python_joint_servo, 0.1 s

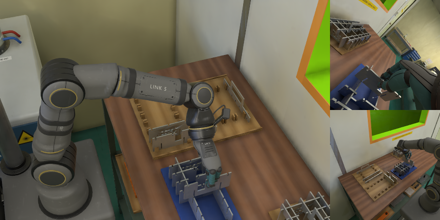R joints 14 7 7 107 -45 72 104, 415 -166 133, -4 -7 -100, -8 -99 7, 0, tips 13 33 105, 19 44 106, 4 46 105. Torso joints 492. Base. Camera 116 -702 1015, 22 65 -72, 95 -32 0
arm.servo_j([0.252, 0.117, 0.130, 1.875, -0.781, 1.262, 1.816])
arm.gripper.move(0.000)
arm.move_thumb(0.013, 0.033, 0.105)
arm.move_index(0.019, 0.044, 0.106)
arm.move_middle(0.004, 0.046, 0.105)
torso.move(0.492)
base.move(0.000, 0.000, 0.000)

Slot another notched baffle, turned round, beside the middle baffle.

arm.servo_j([0.249, 0.121, 0.131, 1.881, -0.788, 1.260, 1.825])
arm.move_thumb(0.015, 0.044, 0.101)
arm.move_index(0.017, 0.036, 0.103)
arm.move_middle(0.003, 0.043, 0.104)
